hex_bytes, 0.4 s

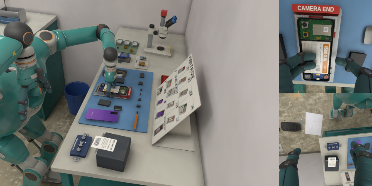R -303 506 579, 0 100 0, 15 0 99, 126, tips 0 -75 146, 12 74 147, -12 74 147. L -92 757 988, 1 100 2, -11 3 -99, 42, tips 0 31 130, 12 -28 126, -12 -29 125. Base. Camera 782, 5 60 79, 100 -9 0

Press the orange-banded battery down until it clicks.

8008008008008008000008008008008008008008008008007FA7FF76F800800800A1D8008008008007E98218007F182C800800800
